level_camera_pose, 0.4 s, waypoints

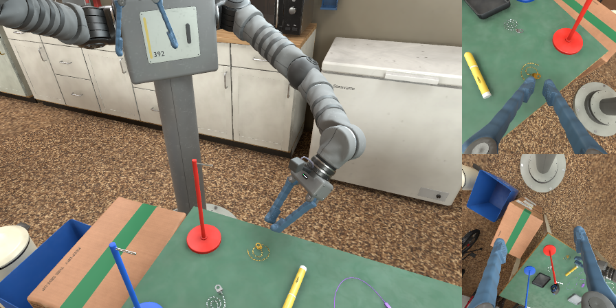R -221 231 792, 0 100 0, 93 0 36, 124. L 91 583 511, -61 75 -27, -37 3 93, 15. Camera 646, -2 59 81, 100 3 0
R445558448500600500593500536124 L523646378439575473463503593015

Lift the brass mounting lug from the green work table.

L513651373
